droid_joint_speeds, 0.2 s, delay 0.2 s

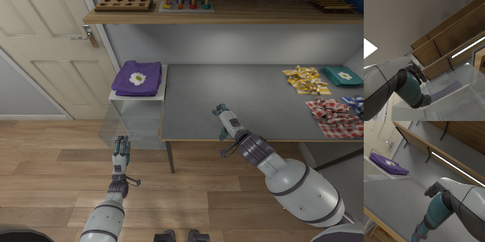R joints 10 45 -24 134 -4 -49 46, 556 -181 905, 46 10 -88, 86 17 47, 119, tips 21 -14 152, 30 125 155, 6 131 155. L joints -3 12 0 85 11 59 3, 528 308 770, 100 -1 -5, -5 -1 -100, 43, tips 21 -26 154, 29 -89 155, 6 -90 154. Torso joints 522. Base. Head 0 54. Camera 158 0 1486, 58 0 -81, 0 -100 0

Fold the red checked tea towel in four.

[0.00, 0.00, 0.00, 0.00, 0.00, 0.00, 0.00, 0.00, 0.000, 0.000, 0.000, 0.000, 0.000, 0.000, 0.000, 0.000, 0.000, -0.31, 0.03, 0.07, 0.61, 0.07, -0.73, -0.07, 0.68, 0.001, 0.010, 0.005, 0.002, -0.006, 0.002, 0.000, 0.000, 0.000, 0.000, 0.000, 0.000, 0.00, 0.00, 0.00]
